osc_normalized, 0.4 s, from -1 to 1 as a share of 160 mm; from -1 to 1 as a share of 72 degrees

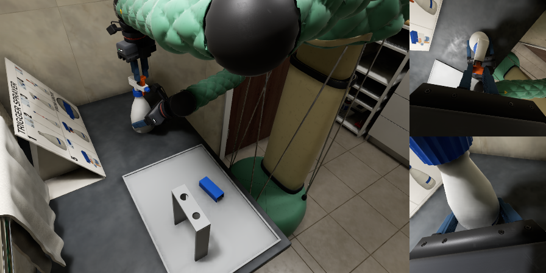R 604 -217 44, 49 -67 -56, -81 -59 0, 82. L 594 -185 241, -1 0 -100, -96 -28 0, 23. Camera 851 546 693, -42 -59 -69, -83 55 4

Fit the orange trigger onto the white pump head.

[0.001, 0.003, 0.000, 0.000, 0.000, 0.001, -0.32, 0.001, -0.001, -0.104, 0.000, 0.000, 0.001, 1.00]
